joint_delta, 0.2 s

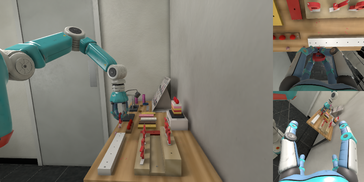R joints 51 34 -16 93 110 -88 51, 447 -92 313, -22 88 -43, 98 19 -11, 126, tips 0 -73 123, 72 0 123, 0 72 123, -72 0 123. L joints -5 118 -25 116 -73 51 -22, 287 533 124, 1 0 -100, 81 -59 1, 9, tips 0 11 122, 11 0 122, 0 -11 122, -11 0 122. Torso joints 478. Camera 543 -60 340, -27 95 -14, 96 27 -5

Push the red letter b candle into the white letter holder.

R500500500500500500500500 L475500475497487458494491t500486492i478500486m500521486r521500486
